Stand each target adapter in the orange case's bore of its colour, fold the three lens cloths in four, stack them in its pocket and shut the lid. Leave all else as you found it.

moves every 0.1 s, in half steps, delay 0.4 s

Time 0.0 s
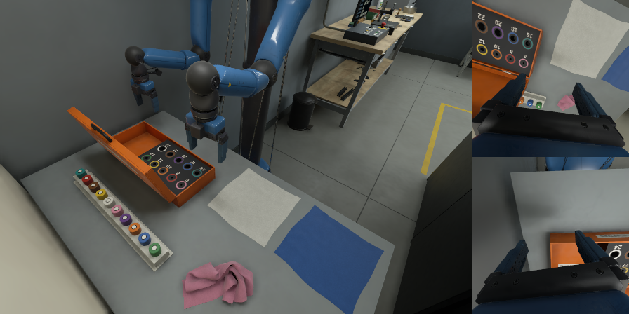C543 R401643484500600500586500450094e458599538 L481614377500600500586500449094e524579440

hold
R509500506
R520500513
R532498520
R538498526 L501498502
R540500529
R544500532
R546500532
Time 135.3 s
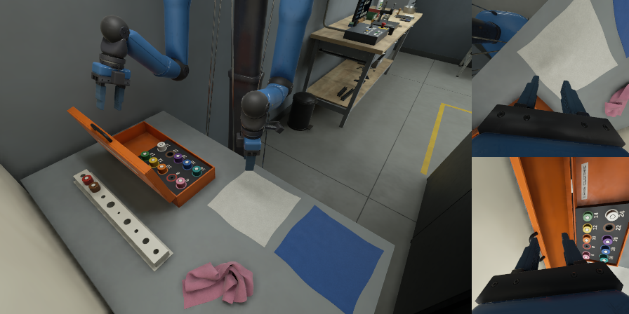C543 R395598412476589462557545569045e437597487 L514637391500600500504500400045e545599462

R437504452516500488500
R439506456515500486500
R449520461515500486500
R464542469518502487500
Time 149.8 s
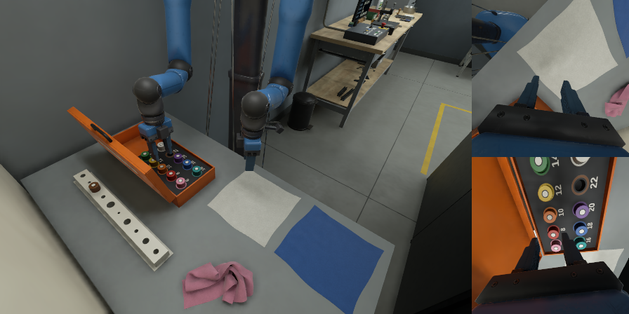C543 R436633400504598482563511577045e444597488 L514637391500600500504500400045e545599462

R433446514485500510500
R426448511486500511500
R425448509486500511500
R425450509487500513500
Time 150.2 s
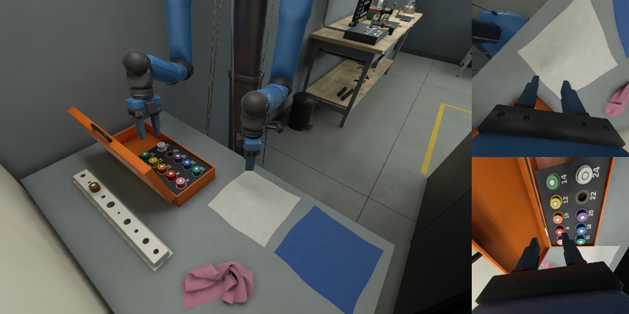C543 R427618406503595469562523575045e443598494 L514637391500600500504500400045e545599462

R426450506489500512500
R427452504489500509500
R428458498491500508500
R428470486498502504500
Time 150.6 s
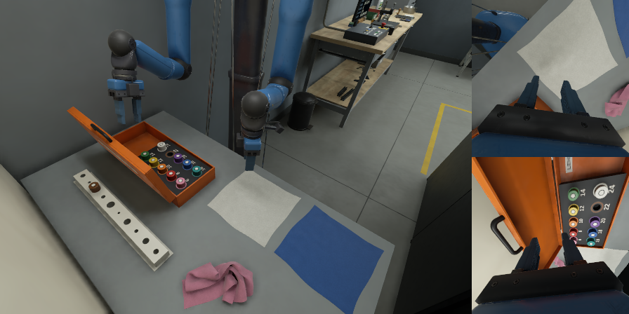C543 R410607408496591458560536572045e440598493 L514637391500600500504500400045e545599462

R431486470507502496500
R430494457512500490500
R431500451516500488500
R436504451516500488500
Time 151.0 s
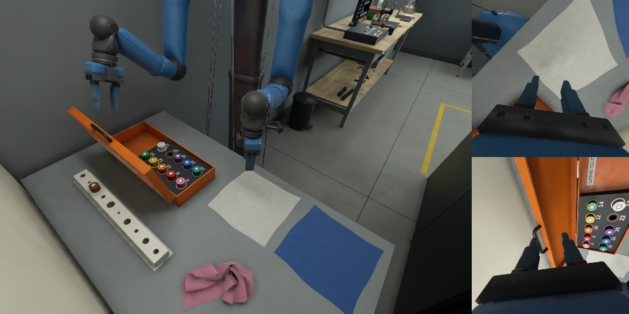C543 R394597409490587452557545569045e433596486 L514637391500600500504500400045e545599462

R440508453516500488500
R452520457518500487500
R469542463518500487500
R486562466518500487500
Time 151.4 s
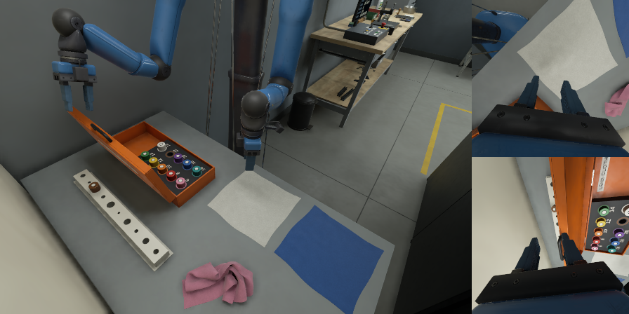C543 R379596399497592461560533573045e419588471 L514637391500600500504500400045e545599462

R497574469518502484500
R503580472518502487500
R509582473512500490500
R517582478507500493500
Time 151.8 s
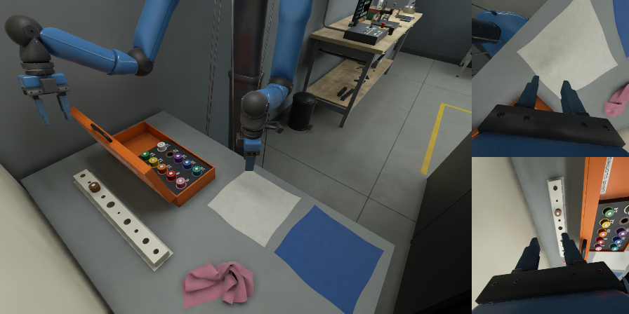C543 R369603390507596473563516576045e411579461 L514637391500600500504500400045e545599462

R522582482503500498500
R525584487
R525584491
R523582495
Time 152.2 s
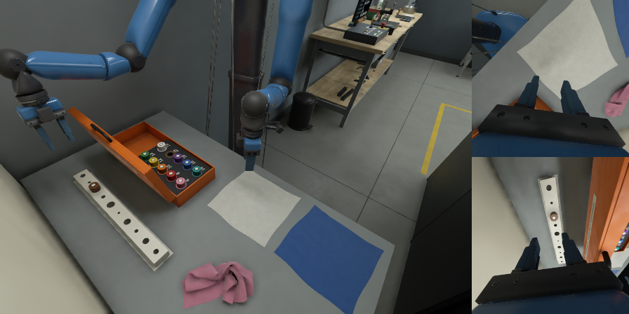C543 R371623383518597485564500577045e408574455 L514638391500600500504500400045e545599462

R519576497
R512564500
R507550500
R503536501
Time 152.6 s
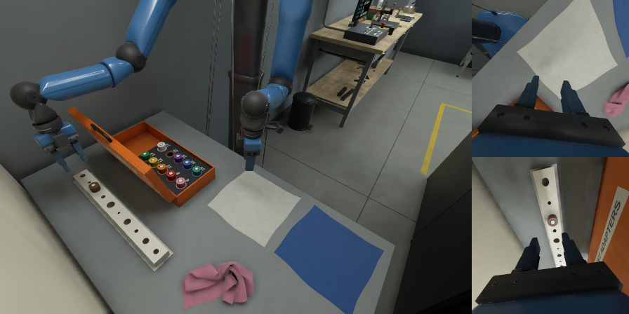C543 R375639381518597486564499577045e411574454 L514637391500600500504500400045e545599462

R501524502
R500512500
hold
hold
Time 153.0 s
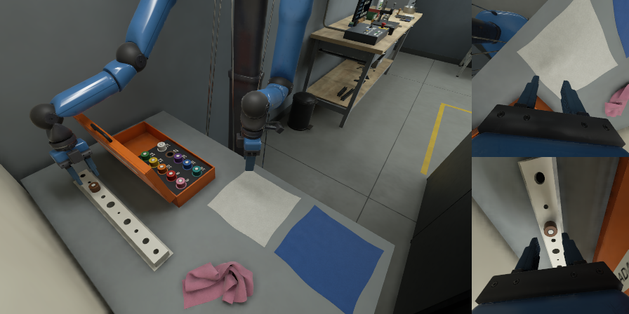C543 R378653381518597486564500577045e411573452 L514637391500600500504500400045e545599462

hold
R501500502
R501502502
R501506502
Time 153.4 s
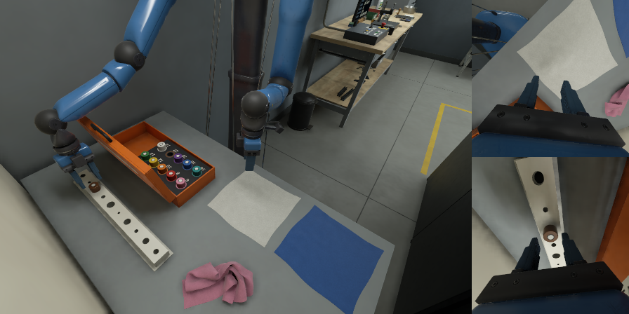C543 R378655381517597485564500577045e410572452 L514637391500600500504500400045e545599462

R500508500
R500510500
R500510500
R500510500
R500510500
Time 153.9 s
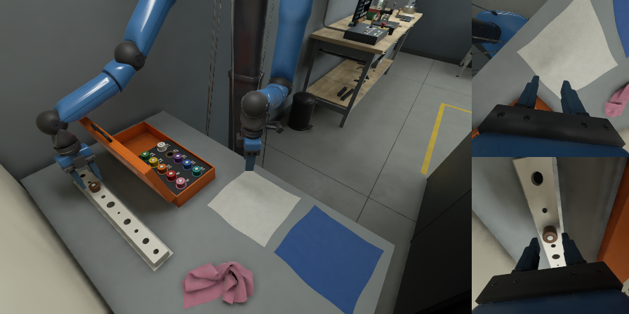C543 R378656381517597486564500577045e410572451 L514637391500600500504500400045e545599462

R498510501
R499510503
R501510502
R501508502
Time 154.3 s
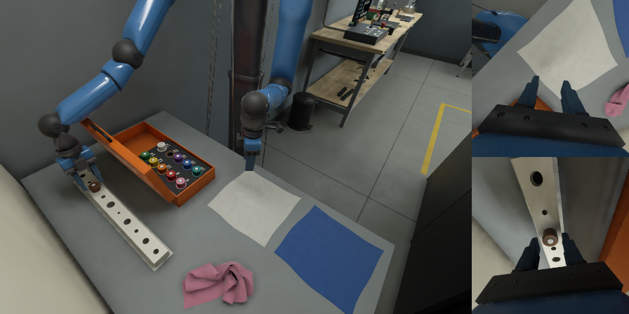C543 R378659381517597486564500577045e409570450 L514637391500600500504500400045e545599462

R500506500
hold
hold
hold
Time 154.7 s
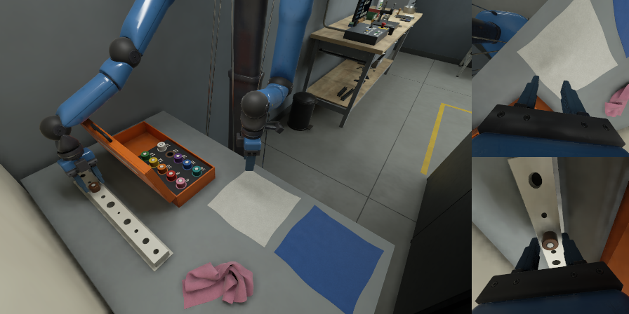C543 R378661381517597485564500577045e408568449 L514637391500600500504500400045e545599462

R500500500500500500460
R500500500500500500460
R500500500500500500460
hold
hold
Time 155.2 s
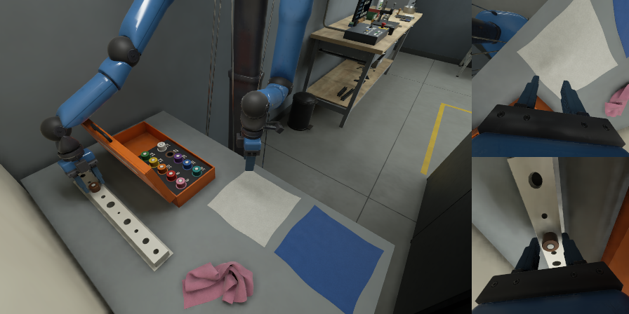C543 R378662381517597485564500577045e408567448 L514637391500600500504500400045e545599462

R500498500500500500468
hold
hold
hold
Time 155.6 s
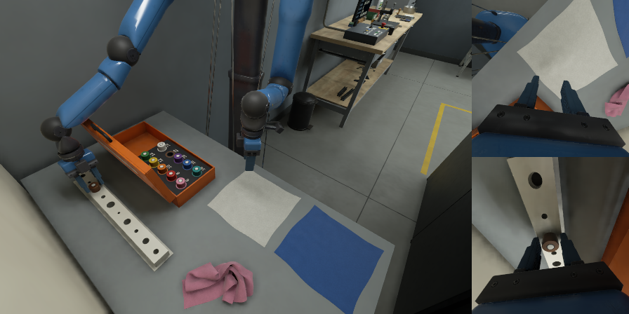C543 R378662381517597486564500577031e407567448 L514637391500600500504500400045e545599462

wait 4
R500492500
R500484500
R501472502
R501458502
R499442503
R494430502
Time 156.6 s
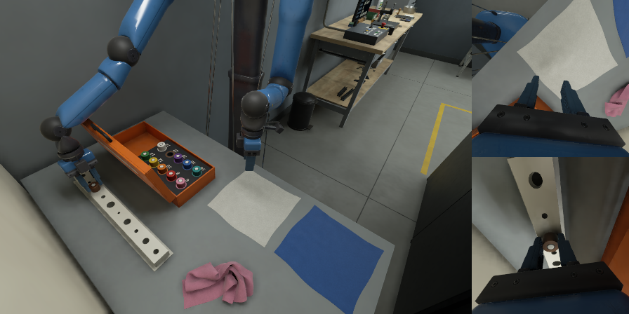C543 R378661381517597486564500577031e408569449 L514637391500600500504500400045e545599462

R487422501
R478416502
R473414505500498500500
R474416507498498501500
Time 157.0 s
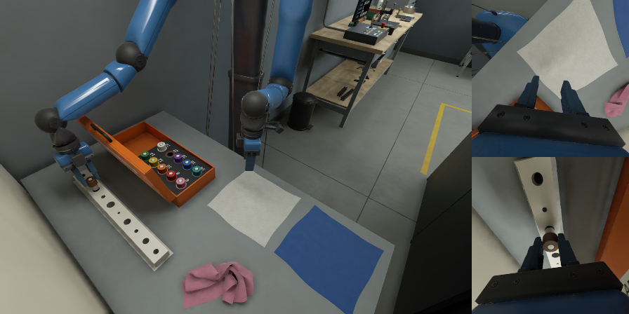C543 R378650381517597485564500577031e412575454 L514637391500600500504500400045e545599462

R475416509
R475416513497500502500
R476416515494500506500
R482418516491500508500
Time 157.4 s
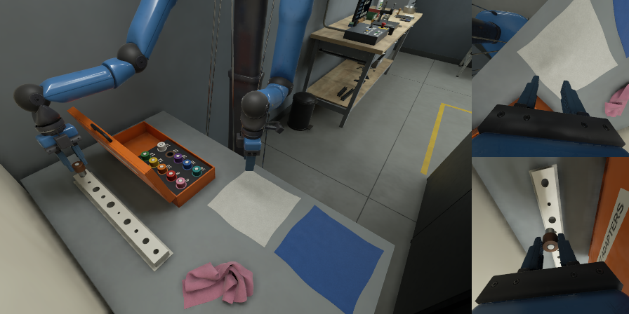C543 R373632382517597485563501577031e410575455 L514637391500600500504500400045e545599462

R487420517486500511500
R494422520480500517500
R498422523477500519500
R501424523478500518500
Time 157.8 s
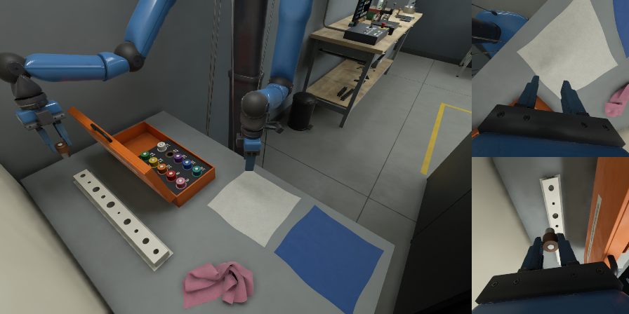C543 R367613385514597482563506577031e408575457 L514637391500600500504500400045e545599462

R511438529479500516500
R525456536479500516500
R543476546481500514500
R556490555484500512500
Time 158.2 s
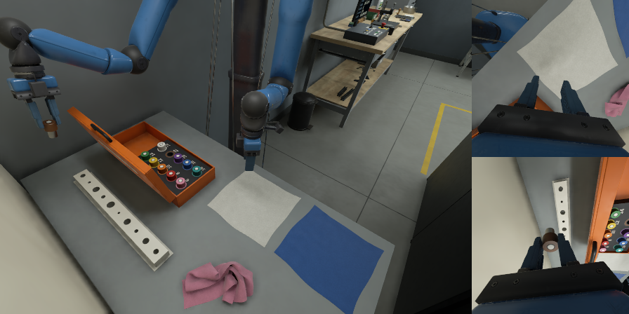C543 R366596389501594467561526575031e411580463 L514637391500600500504500400045e545599462

R562496558486500511500
R562496558486498511500
R561500556488498510500
R563510550491500508500
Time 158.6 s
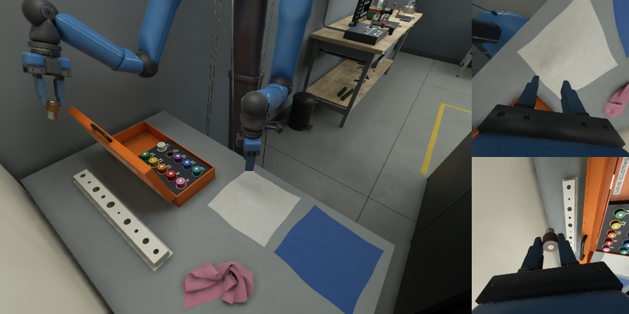C543 R373588398490588453558544569031e420589474 L514638391500600500504500400045e545599462

R564530538500500500500
R565548528511500491500
R566558522516500488500
R567560519516500485500
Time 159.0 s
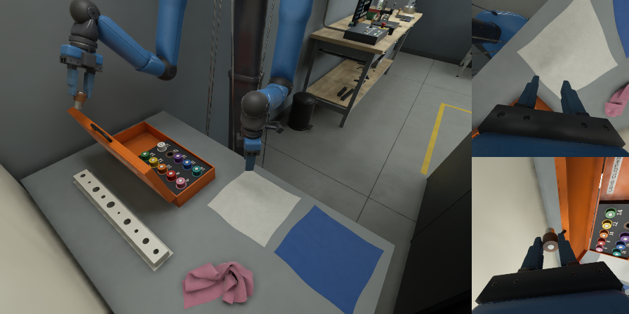C543 R387588411483581444553555564031e434597490 L514637391500600500504500400045e545599462

R567562519518500484500
R567562519518500484500
R568560521516500485500
R568560521516500485500
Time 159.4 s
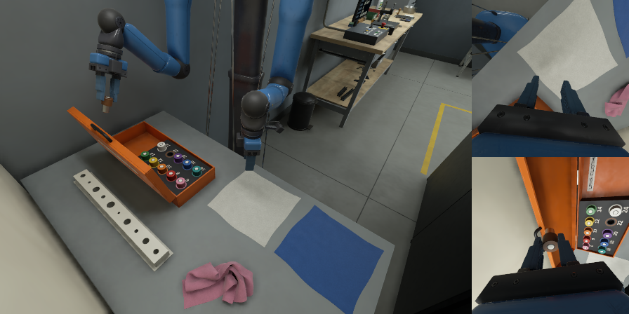C543 R403600418489587452557545569031e443599499 L514637391500600500504500400045e545599462

R564562519519498486500
R562564515519498486500
R555570513518500484500
R548574508516500485500
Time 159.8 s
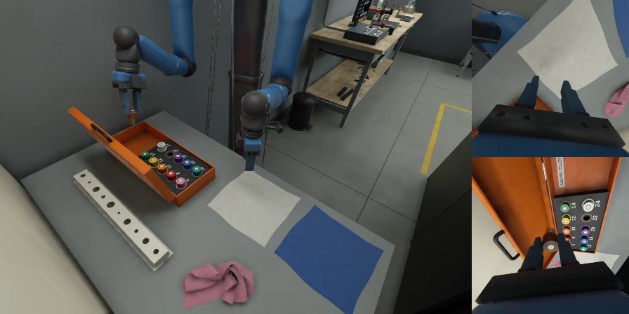C543 R416612421498593463561530573031e447599506 L514637391500600500504500400045e545599462

R540572503515500486500
R533568503513500487500
R523560502509500492500
R513552501505500497500
